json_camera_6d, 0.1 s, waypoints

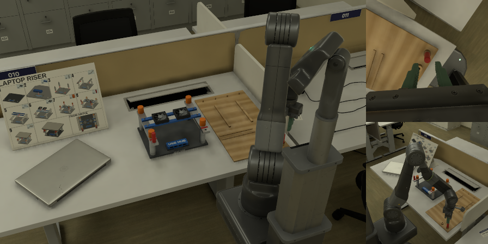R 418 17 1783, 2 79 61, 80 35 -49, 33. Base. Camera 1213, -2 -79 -61
{"arm": {"position": [0.418, 0.017, 1.783], "rotation": [0.600, -0.499, 0.625, 0.800, 0.350, -0.488], "gripper": 0.033}, "base": [0.000, 0.000, 0.000]}

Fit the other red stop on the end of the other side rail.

{"arm": {"position": [0.420, 0.041, 1.802], "rotation": [0.600, -0.500, 0.625, 0.800, 0.350, -0.488], "gripper": 0.033}, "base": [0.000, 0.000, 0.000]}
